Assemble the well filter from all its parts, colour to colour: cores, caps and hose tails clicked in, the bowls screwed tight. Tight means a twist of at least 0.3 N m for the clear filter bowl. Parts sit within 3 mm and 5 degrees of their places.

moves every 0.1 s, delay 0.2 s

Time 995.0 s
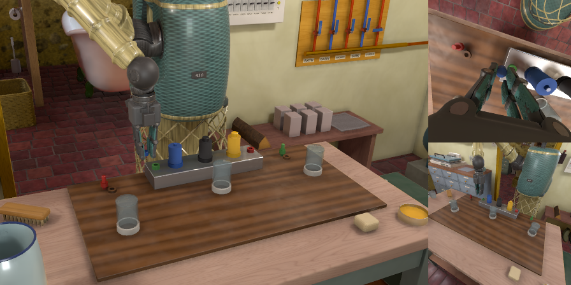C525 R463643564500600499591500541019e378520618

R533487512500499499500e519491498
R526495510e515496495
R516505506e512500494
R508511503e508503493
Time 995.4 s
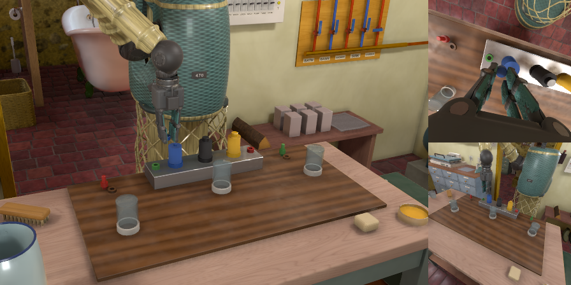C525 R476637569500600499591500542019e388514618

R503509501e503503495
Re501501498
hold
hold
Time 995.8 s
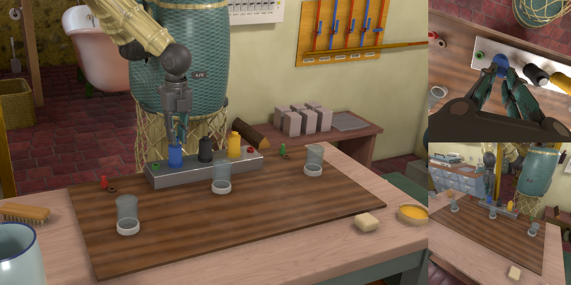C525 R479640570501600500591500542019e390515616

hold
R500501500
R500502500
R501504500
R501505500
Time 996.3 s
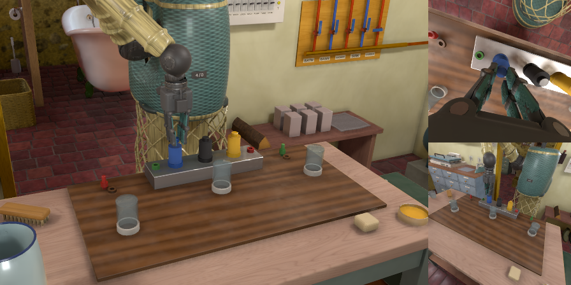C525 R479640570501600499591500542019e390515616

R500505500
R500505500
R500504500
hold
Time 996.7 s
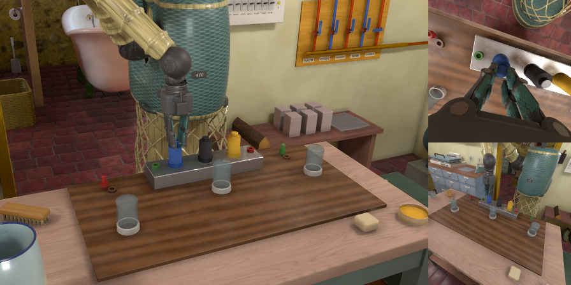C525 R479642570501600500591500542019e392516615

hold
R500501500
R500502500
hold
R501500500
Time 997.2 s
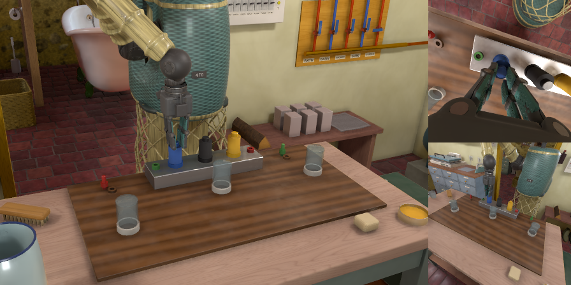C525 R479643570501600499591500542019e392516615

hold
hold
R500500500500500500513
hold
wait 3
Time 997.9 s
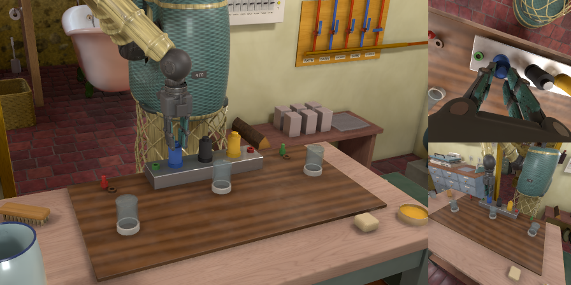C525 R479643570501600499591500542032e392516615

hold
R500488501e495498505
R498478500e489496510
R488479496e483498511
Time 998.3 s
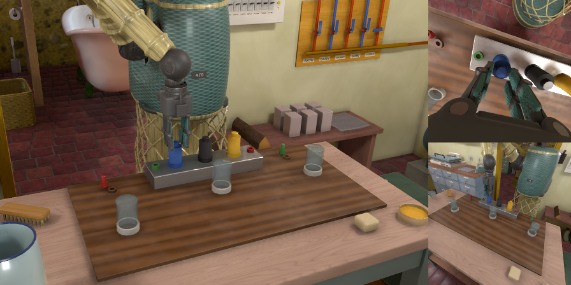C525 R479641570500600500591500542032e391515616

R476488492e477502510
R464501487e471508508
R456512485500500500503e468514505
R453519484e469518503
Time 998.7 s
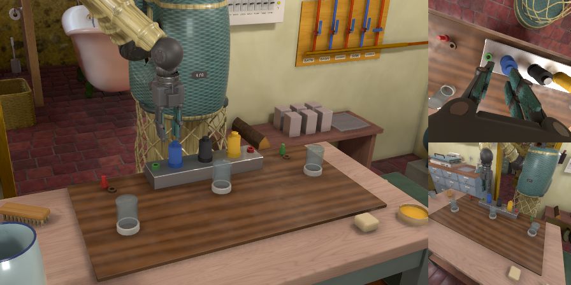C525 R469636566501600499591499542032e381516620

R453523484e471519503
R454524485e473519503
R455524485e475519502
R457523486e477519502
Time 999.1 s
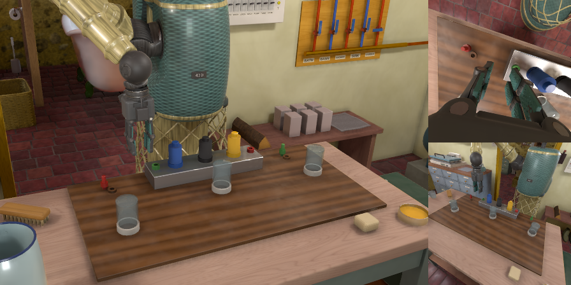C525 R449645558501600500591499542035e367525621

R461522486e480518502
R469517490e485514502
R478512493e491509501
R490505497e496504500
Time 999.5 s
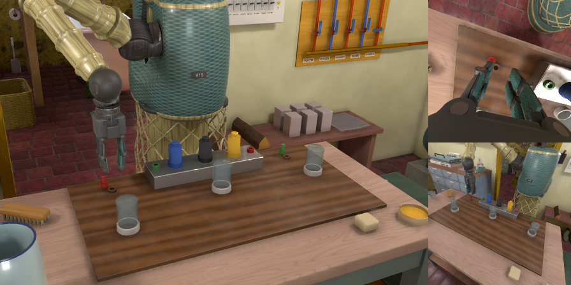C525 R431656551501600500591499542035e357533621

R498501499e500501500
Re501499500
hold
hold
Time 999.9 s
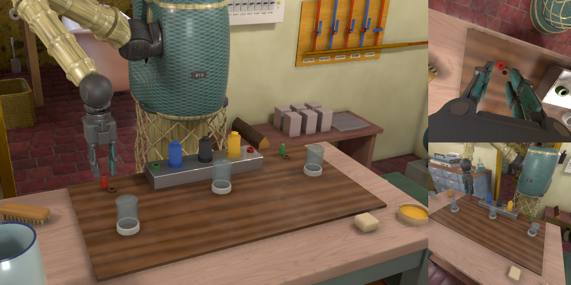C525 R429656550501600499591499542035e356534622

hold
R501507501
R501514500
R501519500
R500521500e503509491
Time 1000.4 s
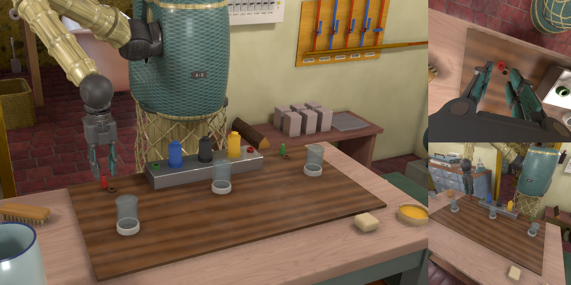C525 R429659550501600499591500542035e357535620

R500517501e502509492
R500511501e501505495
R501505501e501502497
Re501501499
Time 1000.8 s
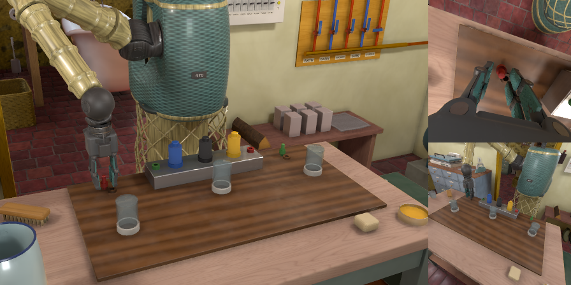C525 R429667550501600499591500542036e358538617

hold
R500499500500501500473
hold
hold
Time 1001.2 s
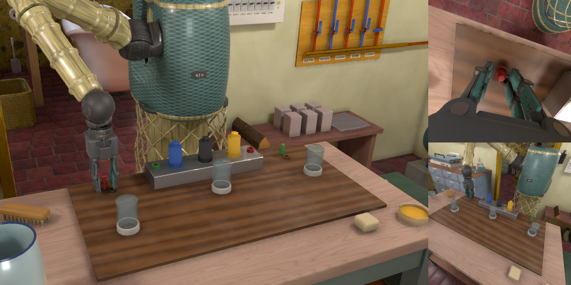C525 R429668550501600499591500541035e358538617

hold
hold
hold
R502488501500498500500
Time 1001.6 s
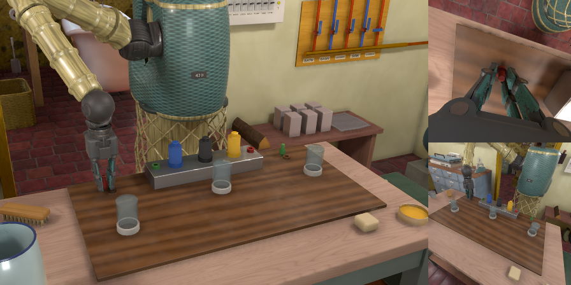C525 R429668550501600499591500541019e358538617

R504475502500496500500
R511463505500495500500e497487513
R520457508500493501500e501485512
R530459511500492501500e509482507
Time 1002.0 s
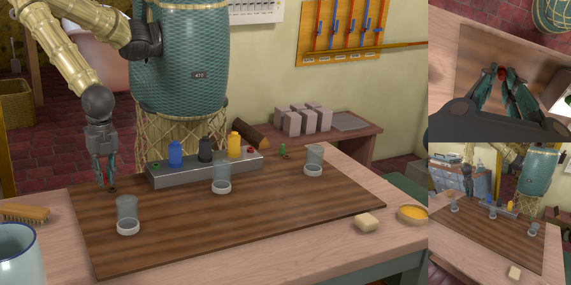C525 R430660551501600499589499545019e357534621

R538465513501492500500e515482502
R543471515501492500500e519483499
R544476516500492500500e521484497
R546480517500492500500e524485494
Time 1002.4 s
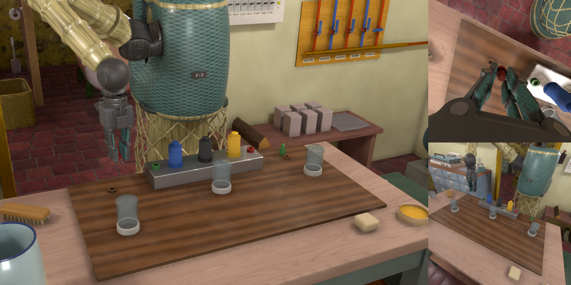C525 R444643556500600499583500555019e363526623

R548483518500492499500e526486493
R549487518500492499500e528487492
R549488518500492499500e530489491
R549490519501492500500e532490490
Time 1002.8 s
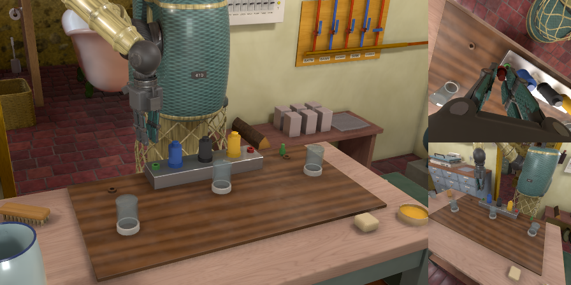C525 R464635565500600499576501565019e375519620

R549492519501492500500e533491490
R550493518500492499500e534491490
R550494518500492499500e536492491
R550496519500492499500e537494490
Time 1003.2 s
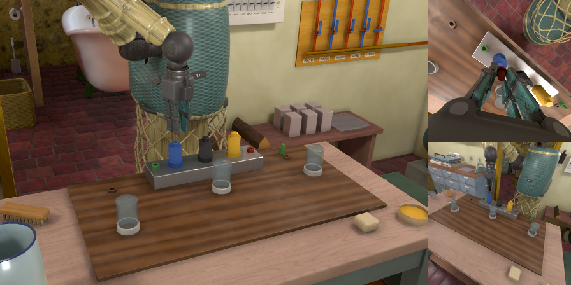C525 R485631574500600499567501574019e391514617

R550497519500492499500e538496491
R550499518500492499500e540497491
R550502518500492500500e541500490
R549506518500492500500
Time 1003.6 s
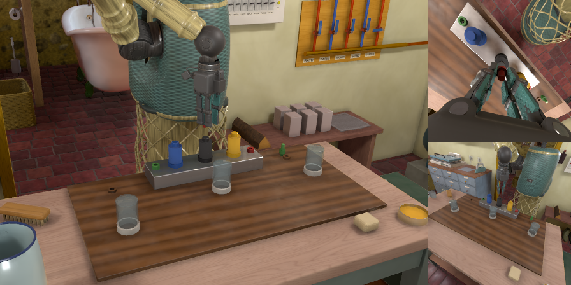C525 R510629585500600499556501583019e409512614

R548511518500492499500
R546517517500492499500e543508489
R542525516500492499500e542513487
R532533511500492499500e538515487
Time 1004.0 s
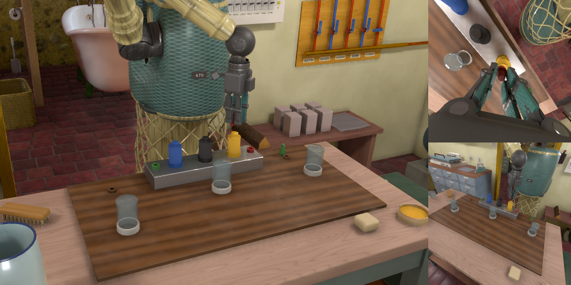C525 R528633593500600499547501588019e430513610

R522536507500493499500e531517487
R511533504500495499500e521516488
R504525501500497499500e511512492
R500513500e505506496
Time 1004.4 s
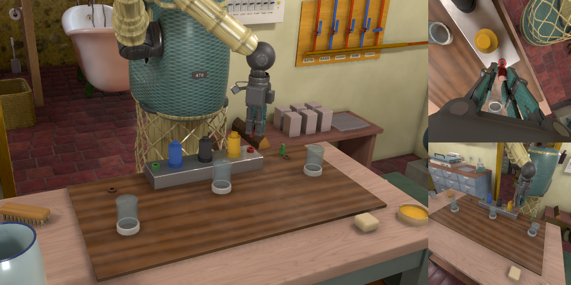C525 R541647598500600500537500593019e444520605

R499504500e501502499
hold
hold
hold
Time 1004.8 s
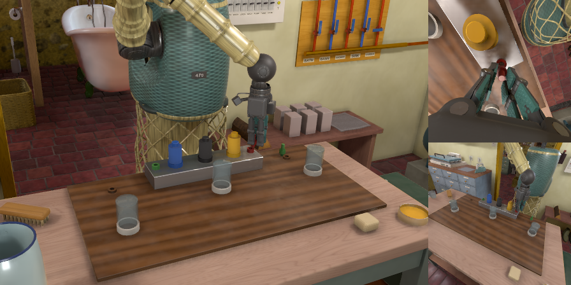C525 R542652598501600500535500594019e445522604

R498500501
R495500502
R495501502
R498503501
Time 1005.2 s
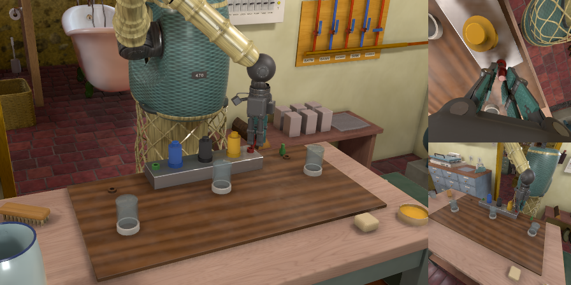C525 R540652599501600500535500594019e445521605

R500505500
R500506500
R500505500
R500505500
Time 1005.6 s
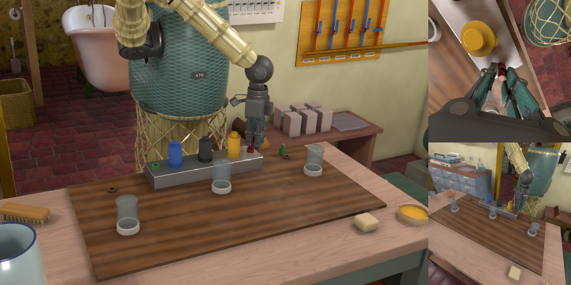C525 R540654599501600500535500594019e445522604

R500506500
R500506500
hold
hold
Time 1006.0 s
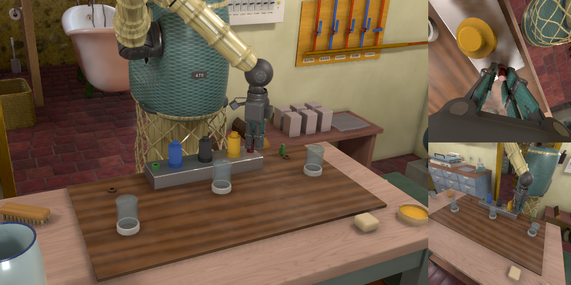C525 R540657599501600500535500594019e446522604

R500502501
R500503501
R500502501
R500501501e500501499
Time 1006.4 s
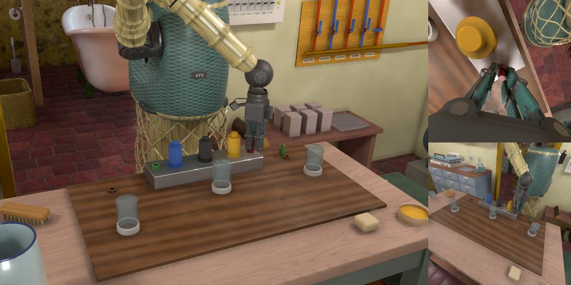C525 R540657599501600500535500594019e446523604

Re500501499
hold
hold
R500500500
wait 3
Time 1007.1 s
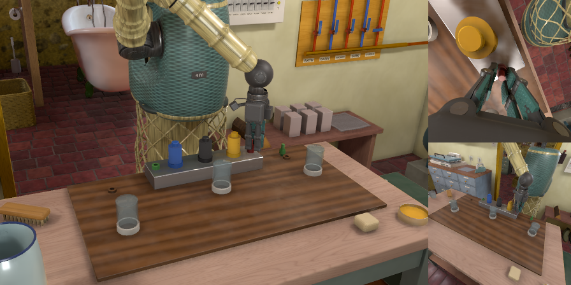C525 R540657599501600500535500594019e446523603

R500500500500500500513
hold
hold
hold
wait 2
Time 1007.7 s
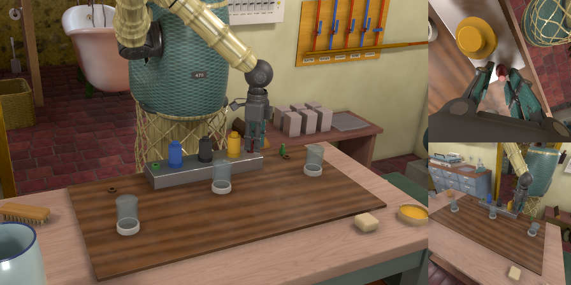C525 R540657598501600500535500594032e446523603

R500489501
R501476501499500500500
R501463502e487485511
R502456502500501501500e484485511
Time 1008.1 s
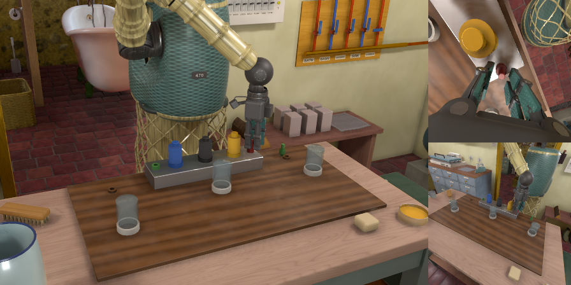C525 R540650599501600499535501594032e444520605

R504457501500505501500
R507464503501509500503
R511478506501510500503
R515492507500511500500
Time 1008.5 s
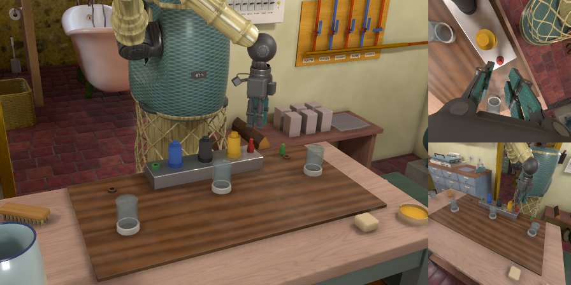C525 R541634600501600499542500591035e439513611

R519508508500514500500e525497506
R521520510500516500500e532501504
R522525511500517500500e536502505
R522525511500517500500e538502506
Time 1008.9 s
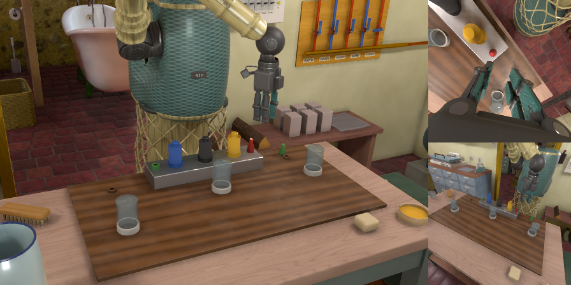C525 R549636604500600499560500580035e449511615

R522525511500517499500e538503507
R523525511500517499500e538504508
R522525511500517500500e538506509
R521524510500517500500e536507510
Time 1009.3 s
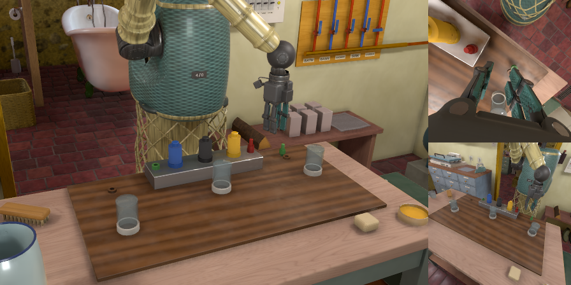C525 R559647609500600500579500562035e466512618

R518520509499514499500e530506509
R514516507500511499500e523505507
R507509504500506499500e513503504
R502502501
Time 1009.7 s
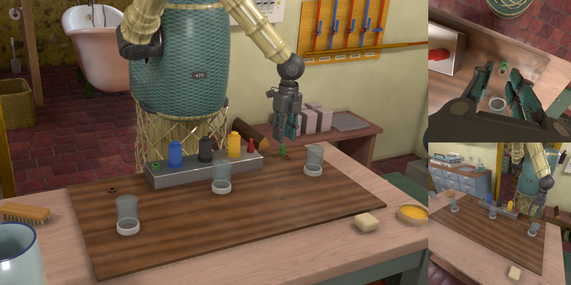C525 R567656613500600499590500543035e480515623

R500499500500500500500
hold
R500501501
R500507500
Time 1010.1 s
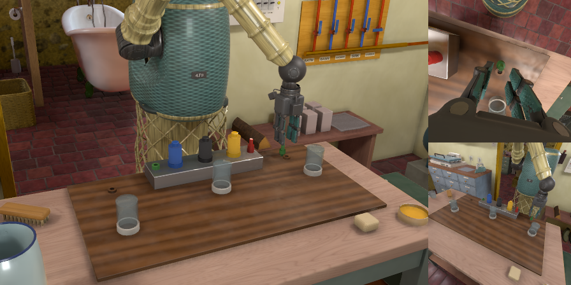C525 R567657613500600499591500541035e481515623

R500514500
R500520500
R500521500
R500517500
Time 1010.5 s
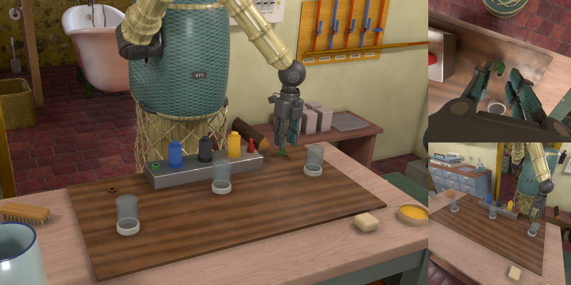C525 R567664613500600500591500542035e484518622

R500511500
R499505500
hold
R500500500
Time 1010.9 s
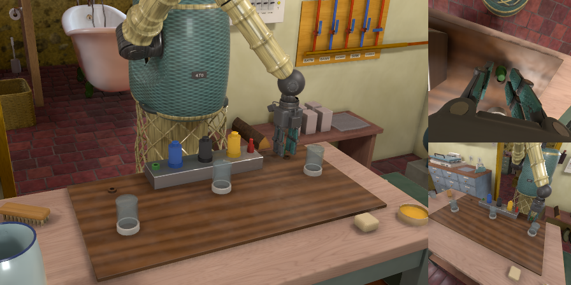C525 R567668613500600500591500542035e487521622

R500500500500500500473
hold
hold
hold
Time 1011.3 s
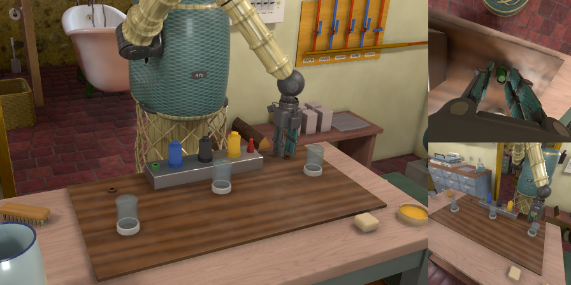C525 R567668613500600500591500542020e487521622

hold
hold
R500488500e492495500
R499474500500501500500e485487503
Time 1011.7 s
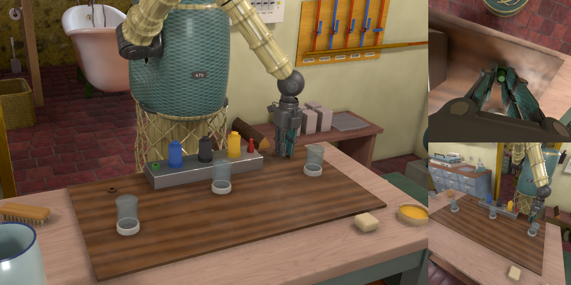C525 R567668613500600500591500542020e487521622

R493462498500504500500e478479507
R487456495500507500500e471475509
R478457490500508500500e464475507
R469463487500508500500e460478506
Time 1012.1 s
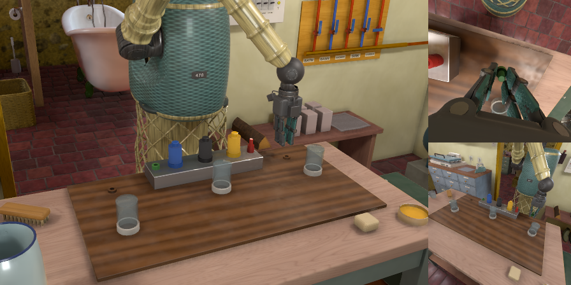C525 R564653612501600499593500536020e477512624

R462469484501509500500
R458475482501509500500
R456479481500508501500
R455483480500508501500e461488504
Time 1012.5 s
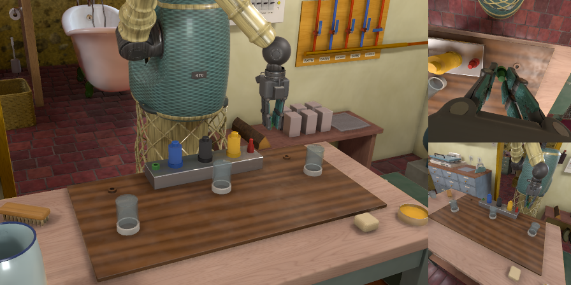C525 R548639604502600499597499523020e458503626

R455486480500508501500e460492502
R453490479500508501500e461493503
R453491479500508501500e463494504
R453492480500508500500
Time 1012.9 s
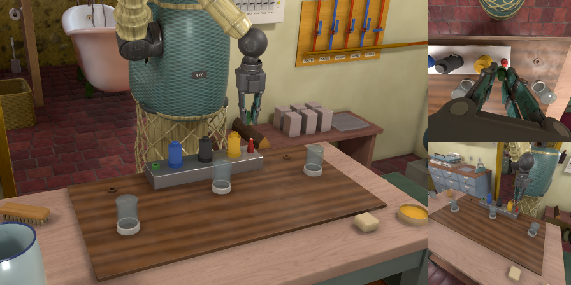C525 R528632594501600499599499511020e440498627

R453494480500508500500
R452495480500509501500e466498505
R453496479500509501500
R453498478500508501500
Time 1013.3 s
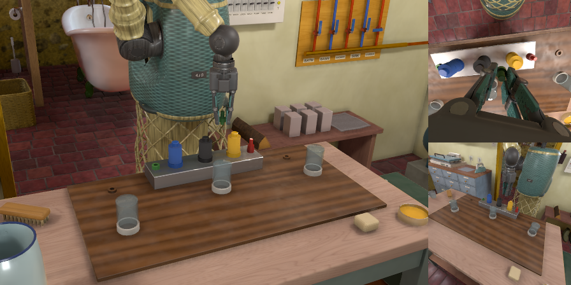C525 R508629585501600499600499498020e423497628

R452501479500508501500e470502504
R453503479500508501500e470504503
R453507480500508501500e473505501
R454512480500508501500e477506499
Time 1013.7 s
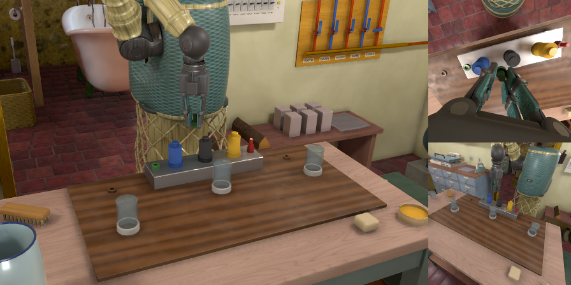C525 R484630573501600500599499484020e409498629

R457520481499508501500e482508496
R462527483499508501500
R471533487500508500500
R481536491500507500500
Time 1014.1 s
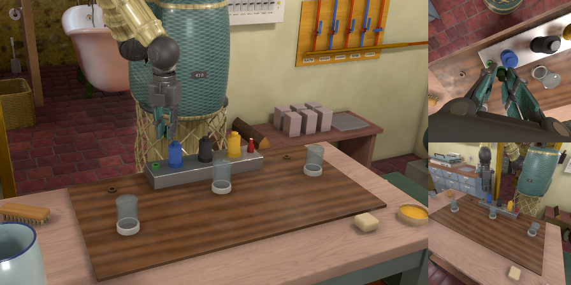C525 R466640564501600500596499472020e400502627

R491532495499505501500e510510484
R497524499499503501500
R500512501
R500503500500501500500
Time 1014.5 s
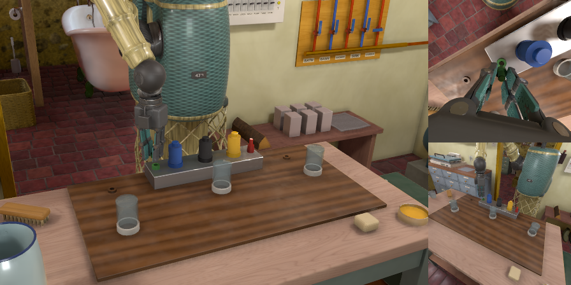C525 R462652562500600499594499466020e402507620

hold
hold
R501500501
R502500503
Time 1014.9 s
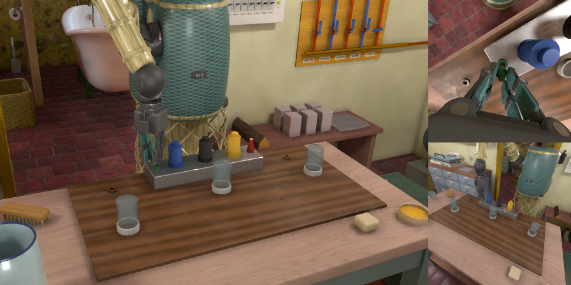C525 R462653562500600500594499465020e403507620

R502500504
R502500505
R502502503
R501504501
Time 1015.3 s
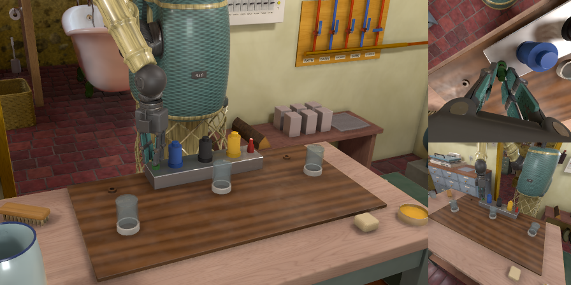C525 R463653563500600499594499465020e404507620

R500506501
R500506501
R501505500
R501505500
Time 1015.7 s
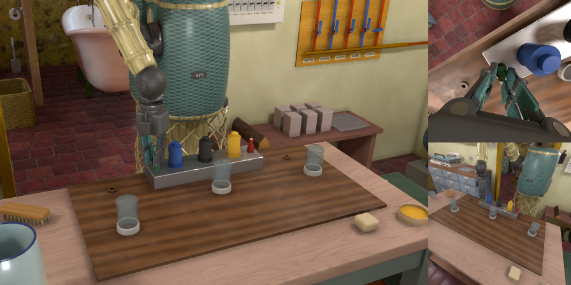C525 R463655564500600500594499465020e405507619

R500504500
hold
hold
hold
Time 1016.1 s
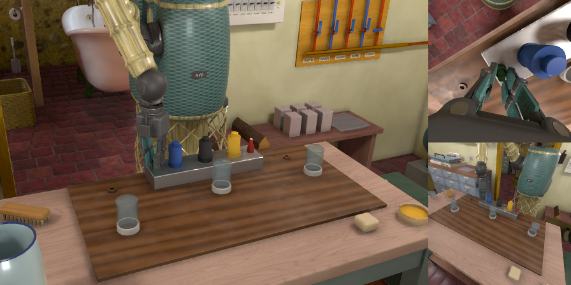C525 R463656564501600500594499465020e406508618

R501503501
R501505501
R500507500
R500508500
R500508500
